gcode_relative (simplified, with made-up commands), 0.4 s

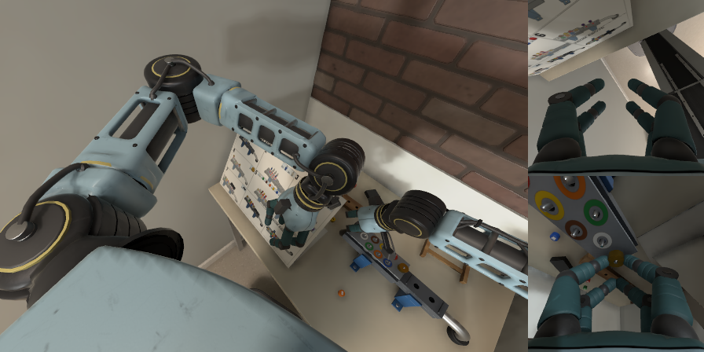R 456 -87 971, 28 19 -94, -57 82 0, 15, tips 17 -15 130, 19 16 130, -19 5 129, -19 -5 129. L 273 90 1082, -23 25 -94, -72 -69 -1, 30, tips 18 23 131, 19 -23 131, -19 -23 131, -19 23 131. Base. Camera 118 38 1498, 52 31 -80, 50 -86 0

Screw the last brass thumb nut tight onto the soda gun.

T1 G91 G1 X0.6 Y-0.5 Z0.3 A0.0 B-0.1 C-3.1 S0.3
T2 G91 G1 X0.0 Y0.0 Z0.0 A0.0 B0.0 C0.0 S29.7
